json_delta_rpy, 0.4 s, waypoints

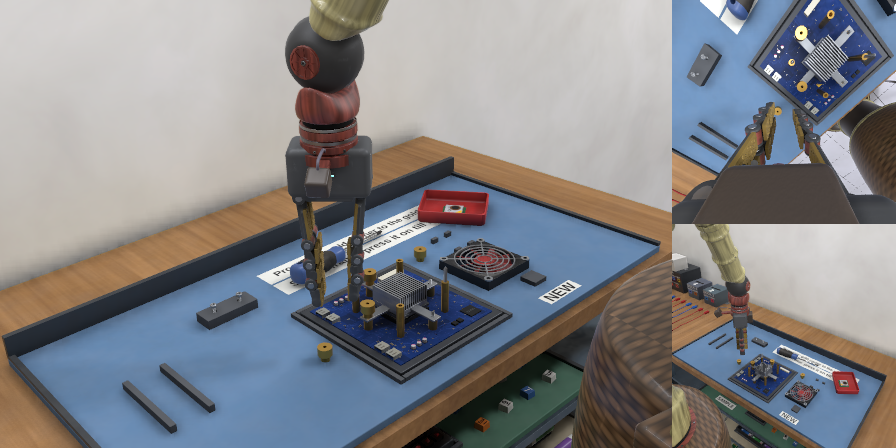R 446 238 111, 1 0 -100, -56 -83 0, 28. Camera -304 622 596, 80 -41 -43, -48 -88 -4

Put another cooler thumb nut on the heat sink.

{"arm": {"position": {"x": -6.0, "y": 21.4, "z": -31.3}, "rotation": {"roll": 0.0, "pitch": 0.1, "yaw": 48.9}}}
